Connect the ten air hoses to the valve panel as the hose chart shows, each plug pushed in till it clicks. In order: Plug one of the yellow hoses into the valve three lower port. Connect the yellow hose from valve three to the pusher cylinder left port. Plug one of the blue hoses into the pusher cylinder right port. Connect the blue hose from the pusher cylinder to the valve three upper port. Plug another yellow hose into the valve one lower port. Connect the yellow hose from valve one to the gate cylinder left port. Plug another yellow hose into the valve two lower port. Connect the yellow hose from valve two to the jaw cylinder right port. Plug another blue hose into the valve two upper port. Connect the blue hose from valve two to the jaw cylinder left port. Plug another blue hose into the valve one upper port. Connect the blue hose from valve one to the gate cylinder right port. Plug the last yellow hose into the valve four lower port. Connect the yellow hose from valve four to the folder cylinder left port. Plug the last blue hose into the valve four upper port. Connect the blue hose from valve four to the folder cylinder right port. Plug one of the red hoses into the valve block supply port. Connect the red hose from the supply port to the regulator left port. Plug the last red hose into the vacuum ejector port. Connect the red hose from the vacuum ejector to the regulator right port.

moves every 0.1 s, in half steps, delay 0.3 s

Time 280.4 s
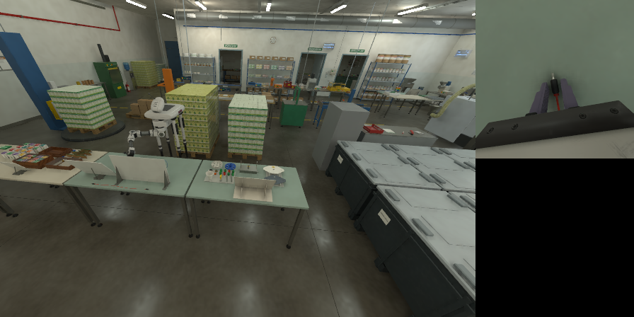C533 R144825699443582507512500599024e149754776

hold
hold
R510476499499492498500
R520448497499484498500
R526424495500476500500e501448521
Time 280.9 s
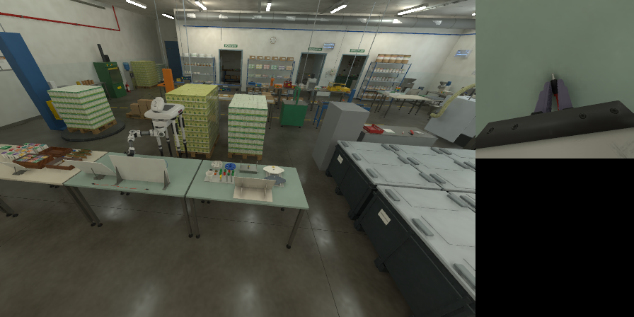C533 R144824699443582507512500599012e149754776

R532408493500470500500e504436524
R536400494500468500500
R538400493500468500500
R541404490500466500500e508450523
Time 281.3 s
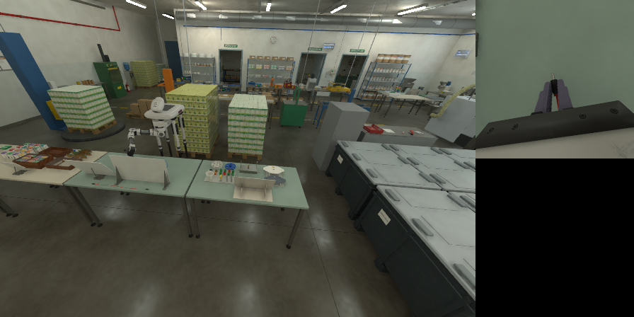C533 R151806697443582495492500600012e149744781

R547410484500466500500e512452515
R560424473500466500500e514464497
R575442461500464500500e513484476
R587458451500464500500e508514457
